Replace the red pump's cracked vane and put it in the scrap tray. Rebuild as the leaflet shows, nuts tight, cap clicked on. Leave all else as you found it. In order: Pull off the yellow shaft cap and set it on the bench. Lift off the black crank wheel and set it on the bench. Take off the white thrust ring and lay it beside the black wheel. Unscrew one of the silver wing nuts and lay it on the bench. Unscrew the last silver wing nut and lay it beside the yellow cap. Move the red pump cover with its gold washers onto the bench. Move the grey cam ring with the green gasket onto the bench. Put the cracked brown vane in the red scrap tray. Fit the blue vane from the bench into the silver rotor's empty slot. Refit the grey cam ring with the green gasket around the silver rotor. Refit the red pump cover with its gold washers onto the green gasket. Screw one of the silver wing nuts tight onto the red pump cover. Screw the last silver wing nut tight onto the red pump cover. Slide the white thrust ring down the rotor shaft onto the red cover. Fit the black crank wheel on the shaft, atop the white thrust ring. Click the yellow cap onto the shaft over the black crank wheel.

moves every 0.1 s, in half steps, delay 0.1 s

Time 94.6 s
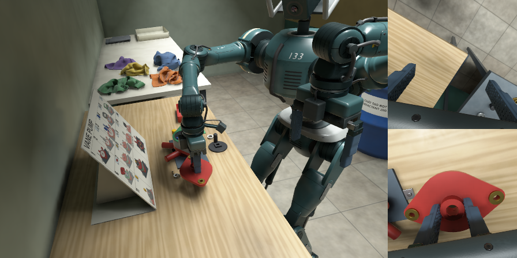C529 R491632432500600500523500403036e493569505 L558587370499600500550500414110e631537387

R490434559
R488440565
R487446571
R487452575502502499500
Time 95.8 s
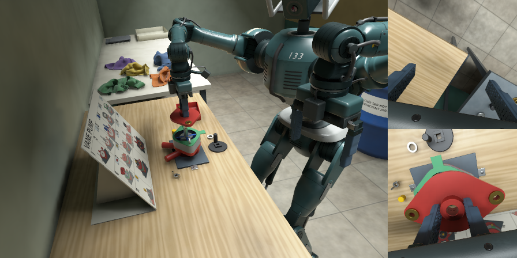C529 R483615478500600500523500403036e483555552 L558587371499600500550500414110e631537387

R498532514
hold
hold
hold
R500500500
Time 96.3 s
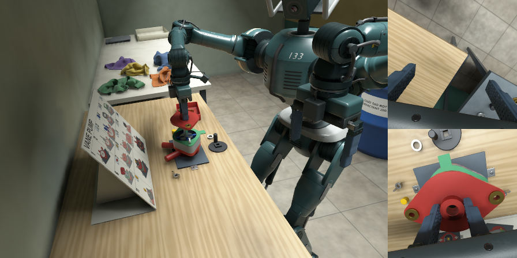C529 R482618479500600500523500403036e483557553 L558587370499600500550500414110e631537387

R500504500
R500508500
R500510500
R500510500
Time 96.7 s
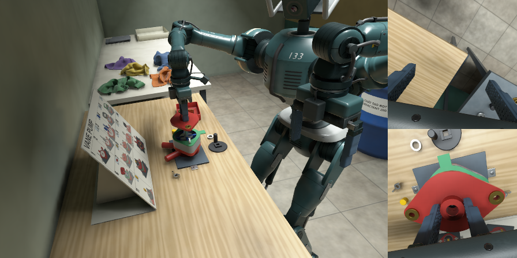C529 R482620478500600500523500403036e482558553 L558587370499600500550500414110e631537387

R501508502
R501508502
R500510500
R500510500
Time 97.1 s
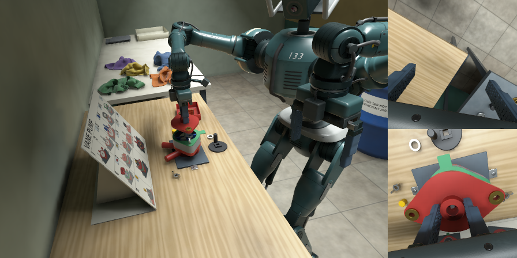C529 R482622479500600500523500403036e482559553 L558587370499600500550500414110e631537387

R500510500
R500510500
R500510500
R500510500
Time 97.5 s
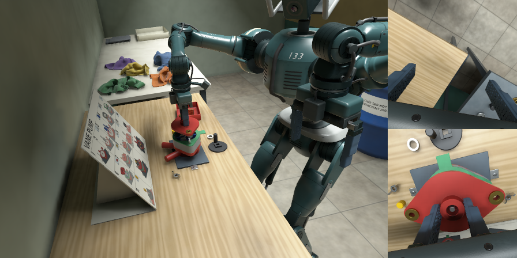C529 R482624479500600500523500403036e482560553 L558587370499600500550500414110e631537387

R503510500
R503510500
R500510500
R500510500
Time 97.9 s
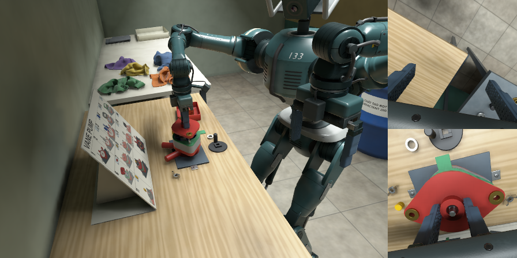C529 R483627479500600500523500403036e481561553 L558587370499600500550500414110e631537387

R500508500
hold
hold
R500498500
R500502500
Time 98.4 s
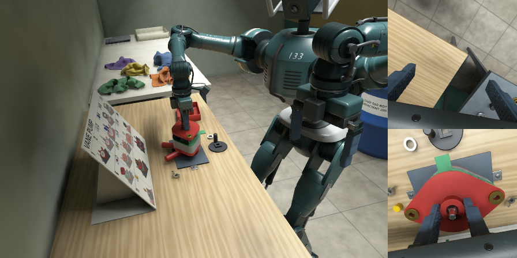C529 R482628479500600500523500403036e481562553 L558587370499600500550500414110e631537387

R500506500
R500508500
R500510500500498500500
R500510500
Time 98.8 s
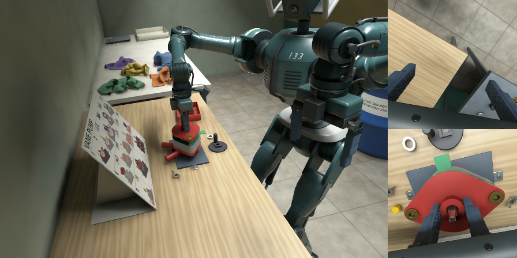C529 R482630479500600500523500403036e481563553 L558587370499600500550500414110e631537387

R500510500
R502510499
R503510500
R501510502
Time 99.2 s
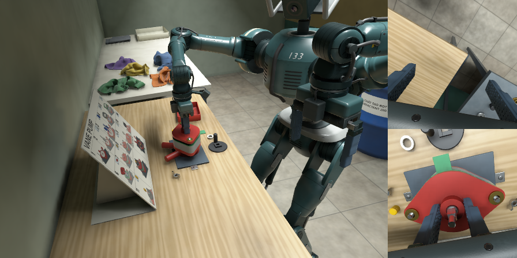C529 R482632479500600499523499403036e481564553 L558587371499600500550500414110e631537387

R501514502
R500498500500500500500
R500496500503500500500
hold
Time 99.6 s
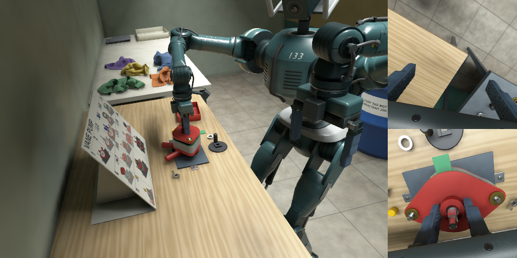C529 R482633479500600499523499403036e481564553 L558587370499600500550500414110e631537387

hold
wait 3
R500502500502500499500
R500506500
R501512502
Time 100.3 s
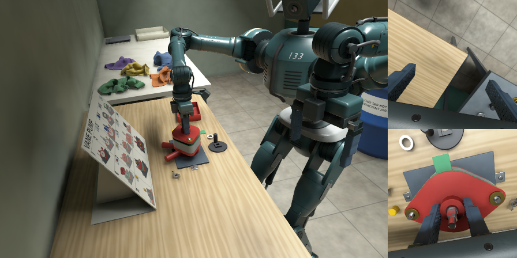C529 R482633479500600500523500403036e481564553 L558587370499600500550500414110e631537387

R500498500500500500500
hold
hold
hold
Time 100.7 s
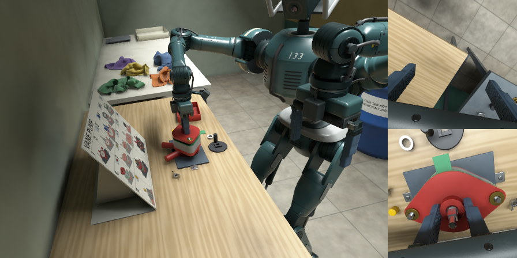C529 R482633479500600500523500403036e481564553 L558587370499600500550500414110e631537387

hold
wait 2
R501502502
R501506502
R500510500
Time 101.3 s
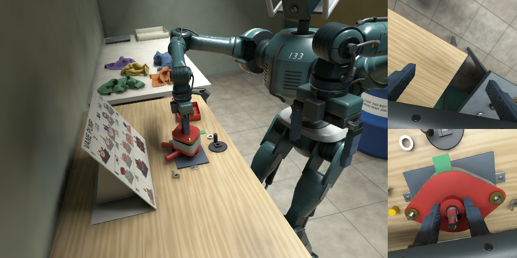C529 R482633479500600500523500403036e481565553 L558587370499600500550500414110e631537387

R502506499
R502504499
hold
hold
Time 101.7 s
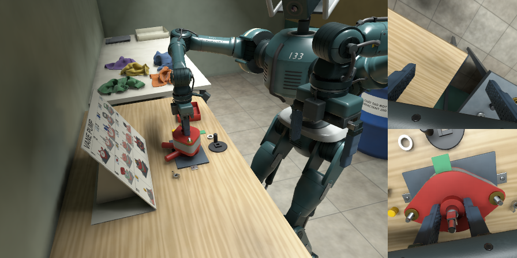C529 R482634479500600500523501403036e481565552 L558587370499600500550500414110e631537387

R500500500
R500502500499500498514
hold
hold
hold
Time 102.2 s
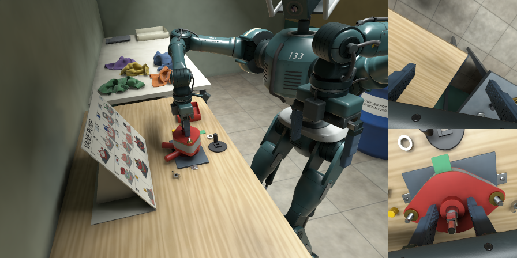C529 R482635479500600500523500403050e480565552 L558587370499600500550500414110e631537387

R500476500500504500500
R499436496500512500500
R495402486498522501482
R495392476500528500500
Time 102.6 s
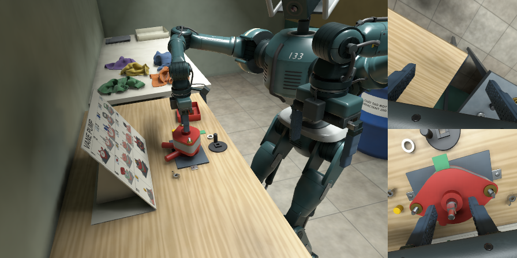C529 R482623477500600500515500401047e482561553 L558587370499600500550500414110e631537387

R490398458500532500500e515448460
R485412437501534502500
R480444416501536502500
R476490404500538500500
